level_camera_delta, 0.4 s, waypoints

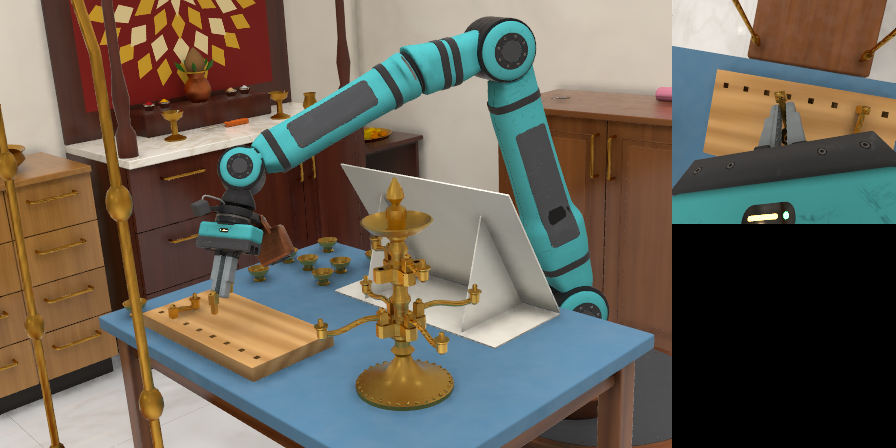R -246 539 1410, -22 87 -45, -90 0 43, 8. Base. Camera 642, -2 29 96, 100 7 0

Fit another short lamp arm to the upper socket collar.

R565458442501441500492 B500500500
